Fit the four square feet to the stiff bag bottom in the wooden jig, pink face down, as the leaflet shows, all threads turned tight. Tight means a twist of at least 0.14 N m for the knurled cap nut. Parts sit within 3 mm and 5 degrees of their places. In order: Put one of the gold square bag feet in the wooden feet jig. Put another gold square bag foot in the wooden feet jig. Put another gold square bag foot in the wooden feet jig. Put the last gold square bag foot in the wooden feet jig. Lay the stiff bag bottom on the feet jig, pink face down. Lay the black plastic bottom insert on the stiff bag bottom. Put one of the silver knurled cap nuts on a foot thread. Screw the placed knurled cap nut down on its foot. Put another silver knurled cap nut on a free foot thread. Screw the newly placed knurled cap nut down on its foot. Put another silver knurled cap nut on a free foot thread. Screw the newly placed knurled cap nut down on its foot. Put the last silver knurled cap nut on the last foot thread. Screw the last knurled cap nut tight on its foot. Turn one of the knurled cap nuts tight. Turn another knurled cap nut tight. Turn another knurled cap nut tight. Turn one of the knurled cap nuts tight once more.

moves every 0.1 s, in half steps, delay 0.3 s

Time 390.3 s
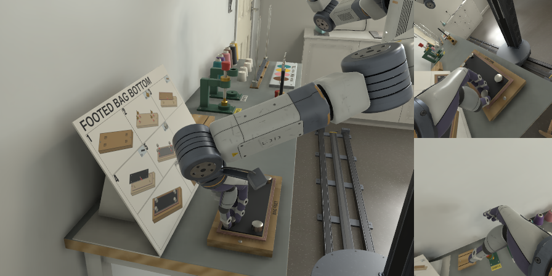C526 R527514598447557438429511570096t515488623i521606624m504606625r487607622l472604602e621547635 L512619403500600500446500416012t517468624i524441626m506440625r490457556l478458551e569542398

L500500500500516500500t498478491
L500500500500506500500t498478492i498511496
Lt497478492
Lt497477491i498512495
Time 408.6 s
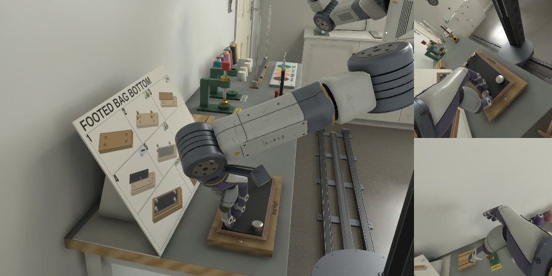C526 R527514598447557437429511570096t515488623i521606624m504606625r487607622l472604602e621547635 L512617403500600500452500412019t521470623i523436624m505435625r491458556l478458551e571541395

L552504486500424500500t496502501r500501504l501501506e606472415
L542514490502446501500i500499500m500499500r500500504
L524520496502470501500r500500502l501501504
L508520499r500500502l500500502
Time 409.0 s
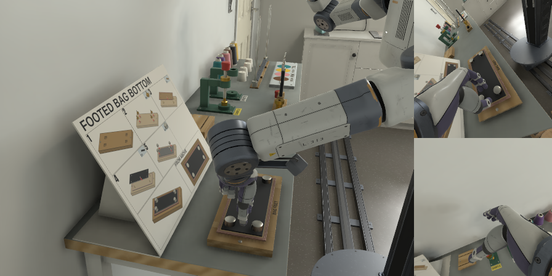C526 R527514598447557437429511570096t515488623i521606624m504606625r487607622l472604602e621547635 L520614401500600499487499401024t518473624i523434625m506433625r490459560l478460554e587535377

L500514500r500500502
L498508499r500500502l500500501
hold
Lr500501501
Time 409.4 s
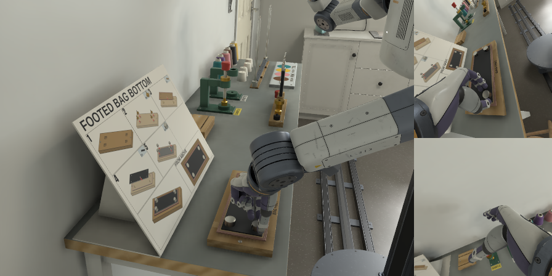C526 R528514598447557437429511570096t515488623i521606624m504606625r487607622l472604602e621547635 L526618400500600500514500401026t516474624i523433625m506432625r490459564l479461559e598533370

hold
hold
L502500501t499495500i500510500m500510500
hold
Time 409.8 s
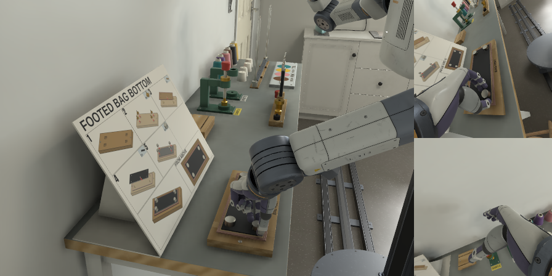C526 R528514598447557437429511570096t515488623i521606624m504606625r487607622l472604602e621547635 L526619399500600500514500401026t515474625i523433625m506432625r490460566l479461560e597534371

L503500500t500495500i500505500m500505500
L501500498501502498500t500499500m500501500
Lt501488496i499506498m500506497r500500499l500500499
L500500500500504500500t503477492i498512496m499513494r500500497l500500497
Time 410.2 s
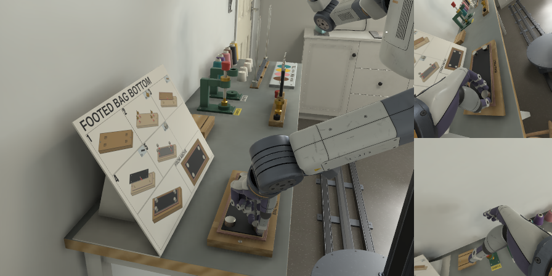C526 R528514598447557437429511570096t515488623i521606624m504606625r487607622l472604602e621547635 L526619400500600500514500401017t515471625i524439626m506439626r490460566l479461560e598534371

L500500500500512500500t504470487i498517494m499517492l501500497
L500498500500522500500m499516492r500500497
L500498500500526500500t503471487i497517493m500516492r500500497l501499497
L500498500500528500500t502472488i496515494
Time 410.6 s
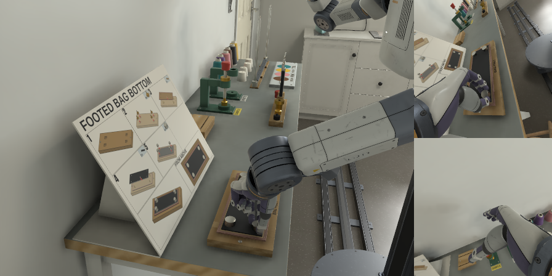C526 R527514598447557437429511570096t515488623i521606624m504606625r487607622l472604602e621547635 L526619400500600500511500401014t515468624i523440625m506439625r490460564l479461558e597534371

L502500501500528500500t500473489r500500497
L503500500500528500500t499474489i496515494m499514493r500500497l500500498
L503500500498528499500t497476490i497514494m500512494l500500498
L503498500498528499500t496477491i497513495m500511495r500499497l500500498
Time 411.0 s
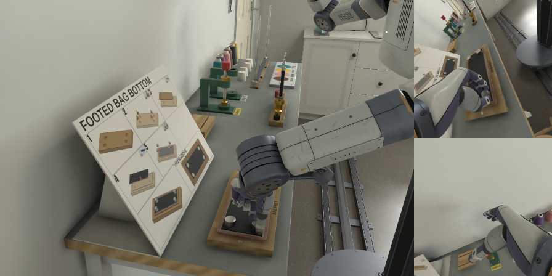C526 R527514598447557438429511570096t515488623i521606624m504606625r487607622l472604602e621547635 L526619400500600500495500400012t518467624i525441625m506440625r490460561l479460555e593535373

L503498500500528500500t495478492l500499498e475498516
L504498498500528500500t494479492m500510495
L504498498498530499500t493479492i498514495r499499499
L504498498498530499500m501508496l500499499
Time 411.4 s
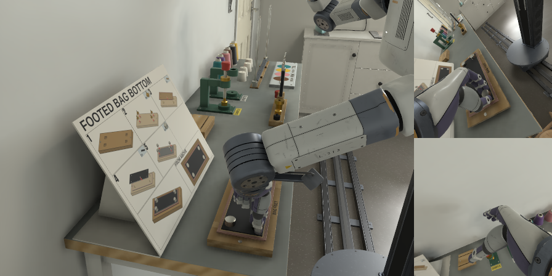C526 R527514598447557438429511570096t515488623i521606624m504606625r487607622l472604602e621547635 L526619400500600500473500404012t520468624i524440625m505442625r490460558l479460553e589537377

L504498498498528499500
L504498498498526499500t492478492r500498499
L505498497498518499500
hold
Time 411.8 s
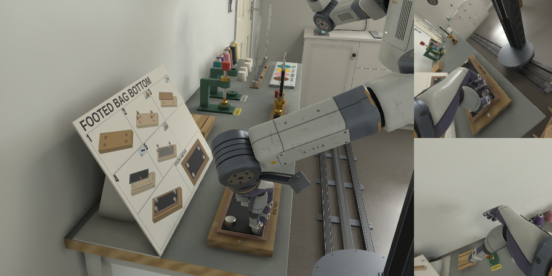C526 R527514598447557437429511570096t515488623i521606624m504606625r487607622l472604602e621547635 L525619400500600500454500411012t518468624i524439626m505443625r490459557l478459551e584537380

Lt501481493m500505497
Lt507485495
Lt511490497i498511497m499505498
L506500489500478500500t510494499i498509497m500502499r500500501l500500501
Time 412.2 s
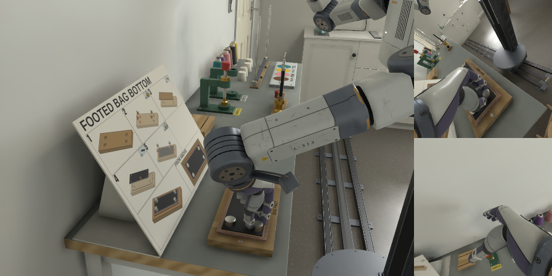C526 R527514599447557437429511570096t515488623i521606624m504606625r487607622l472604602e621547635 L525619400500600500445500416005t506462622i524439626m506445624r490457556l478458551e581538383

L506502489500442500500t508503501i499502498m500496500r500502503l500500503
L506504489498414499500t506513504i500494500m500489502r500501505l501502506e565484447
L505504491498402499500t505517505i500491500m500488502r500502505l501502507e572478445
L505504491500420500500t509521506i500491501r500501504
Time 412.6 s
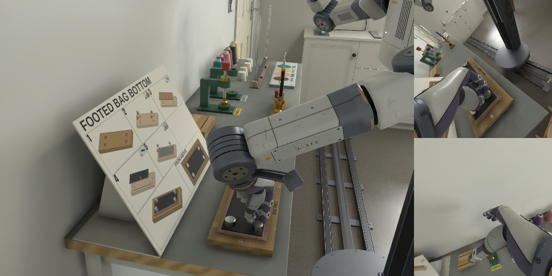C526 R527515599447557437429511570096t515488623i521606624m504606625r487607622l472604602e621547635 L525618401500600500454500411000t506457620i524441626m506445623r490457556l478458551e582537382

L505506494500454500500t509520504i500496500r500500502l500501503
L501504498t511514502r500500502
Lt503502500r500500502
Lt500496500r500500502
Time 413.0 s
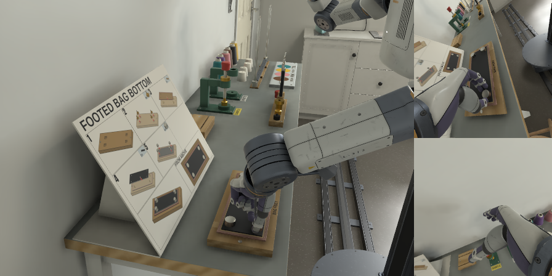C526 R528514598447557437429511570096t515488623i521606624m504606625r487607622l472604602e621547635 L526618399500600500510499401025t512472624i524432626m506433625r490459562l479460558e595534372

Lt497494500r500500502
Lt498496500
hold
hold
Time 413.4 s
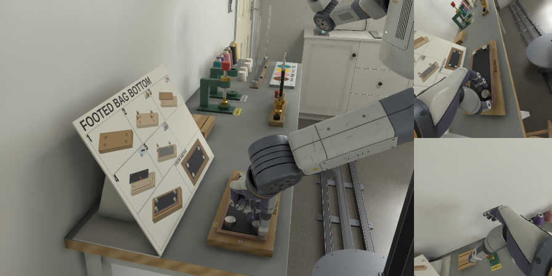C526 R527514598447557437429511570096t515488623i521606624m504606625r487607622l472604602e621547635 L526619400500600499513499401029t516477625i524432625m506432625r490459564l478461559e597534371

Lt500494500i500506500m500505500
L502500501i500510500
L502500501502500501500t500494500i500505500m500505500
Lt500494500i500506500m500505500
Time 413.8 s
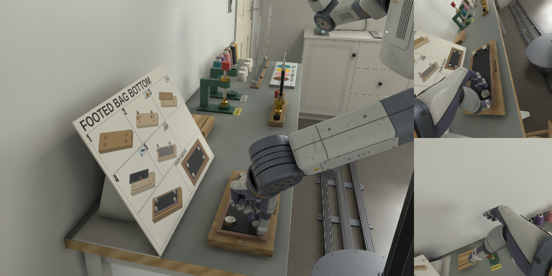C526 R527514598447557437429511570096t515488623i521606624m504606625r487607622l472604602e621547635 L526619399500600500513500401027t515474625i524432625m506433625r490459565l479461559e597534371

Lt500499500i499500500m500505500
L500500500501502498500t501487496i499507498m500505498r500500499
L500500500500512500500t502476491i498512496m500509495r500500497l501500498
L500502500500522500500t502479492i498510496m500508495
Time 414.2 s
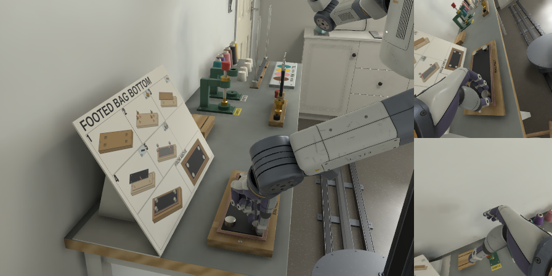C526 R528514598447557437429511570096t515488623i521606624m504606625r487607622l472604602e621547635 L526618400500600500513500401016t515470625i524439626m506438626r490459565l479461559e597534371

L500500500500528500500t501484494i498509497m500507496r500500497l501499497
L500500500500528500500r500500497
L500500500498528499500t500481493i498511496m499508496l500500498
L500498500498528499500t500476491i498513495m499510496r500500497l500500498
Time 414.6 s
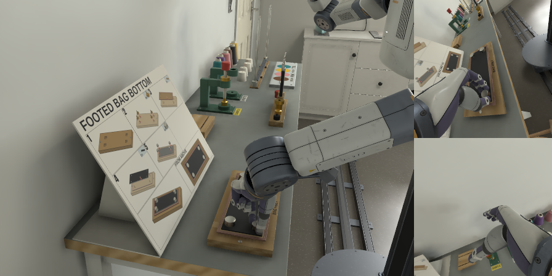C526 R528514598447557438429511570096t515488623i521606624m504606625r487607622l472604602e621547635 L526619399500600501503501400013t516468624i524440626m506439625r490459563l479461557e596535372

L500498500500528500500t500473489i497515494m499512495l500500498
L500498500500528500500t499471488i497516494m500512495r500499497l500499498
L502500501500528500500l500499498
L502498501500528500500t497472488r500499498l500499498e478498515
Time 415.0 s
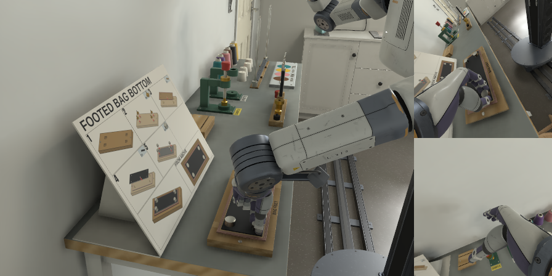C526 R527514598447557438429511570096t515488623i521606624m504606625r487607622l472604602e621547635 L526619399500600500483500402013t518467624i524440625m505440624r490459560l479460555e591536375

L503498500500528500500
L500498500498528499500t494474489i497514494m500509495r499499498l500499499
L500500500498530499500t494475490l500499499
L500498500500528500500t493476491i498514495m501509496r499499499
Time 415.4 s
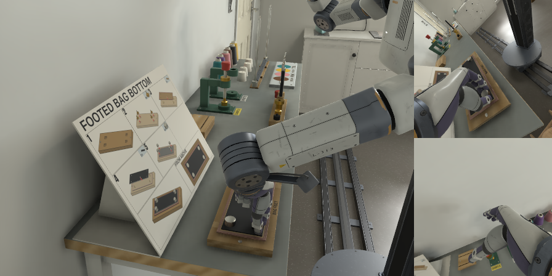C526 R527514598447557437429511570096t515488623i521606624m504606625r487607622l472604602e621547635 L526619400500600501464501407012t520467624i524440625m505440624r490458557l478459552e587537378

L500498500500518500500
Lt492476490m501509496r500499500
hold
Lt490478491i497513495m500509496
